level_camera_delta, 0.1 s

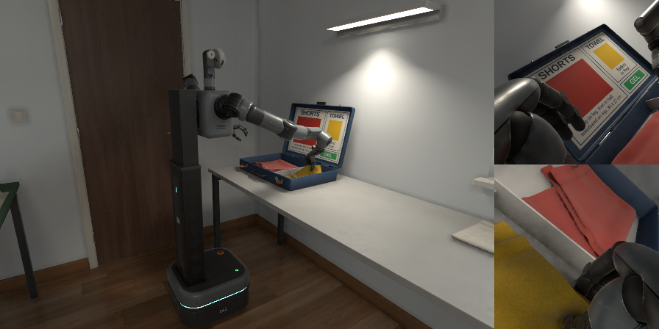R 401 493 1747, 5 100 -8, -53 10 84, 9, tips 17 35 122, 25 60 124, 6 62 124, -14 58 121. L -33 346 2095, 64 76 -8, -76 65 9, 40, tips 16 -18 124, 26 -75 125, 6 -75 125, -15 -76 121. Base. Camera 561, 0 26 97, 100 0 0

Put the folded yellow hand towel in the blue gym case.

R499500501493501496491t502512496i499493498m500498499r500500500 L500500500t500499500i500500500m500500500r500501500 B500500500
